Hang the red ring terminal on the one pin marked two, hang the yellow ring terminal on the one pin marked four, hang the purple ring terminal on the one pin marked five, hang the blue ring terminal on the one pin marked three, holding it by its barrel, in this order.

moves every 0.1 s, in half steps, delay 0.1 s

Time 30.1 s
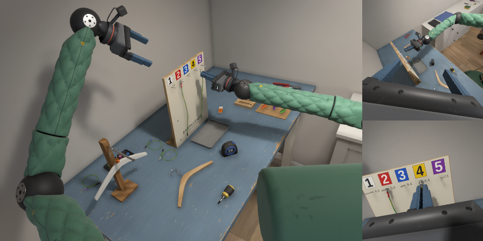C536 R505635526420484558559500581004e658653429 L460578464570563532514532406110e385627360

hold
R497496495
R495496495
hold
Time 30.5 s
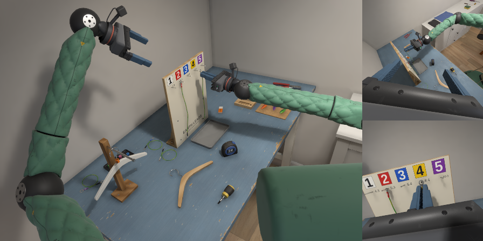C536 R505635526420484558559500581004e658653429 L460578464570563532514531406110e385627360

hold
hold
hold
hold
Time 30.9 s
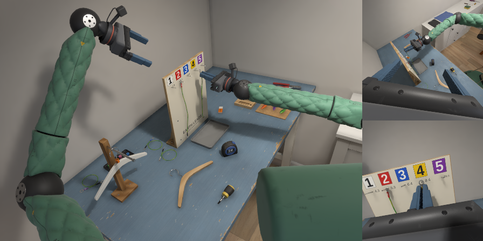C536 R505635525420484558559500581004e658653429 L460578464570563532514531406110e385627360

hold
hold
hold
hold
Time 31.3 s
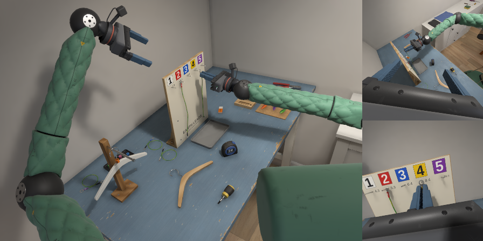C536 R505635525420484558559500581004e658653429 L460578464570563532514531406110e385627360

hold
hold
hold
R496496499
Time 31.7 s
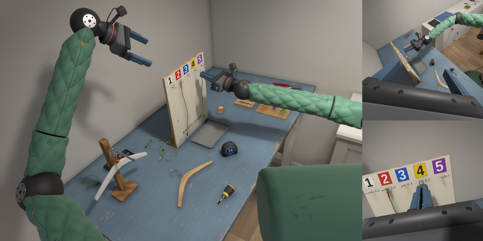C536 R505635525420484558559500581004e658653429 L460578464570563532514531406110e385627360

R490496503
R487498505
R485498506
R485498506
